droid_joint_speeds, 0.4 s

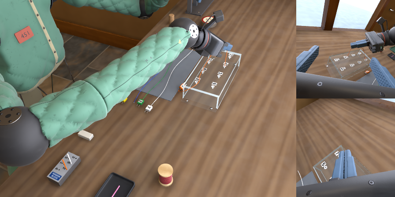R joints 96 30 -93 104 65 -36 -144, 843 132 140, 50 68 -53, 80 -59 -1, 0. L joints 32 50 -5 123 -100 56 2, 745 304 218, 69 -69 -22, -68 -72 12, 110. Torso joints 462. Camera 972 -716 709, -33 65 -69, 91 40 -5

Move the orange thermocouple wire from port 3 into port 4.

[-0.03, 0.00, -0.01, 0.00, -0.05, 0.01, 0.02, 1.00, 0.00, 0.00, 0.00, 0.00, 0.00, 0.00, 0.00, 0.00, 0.000]
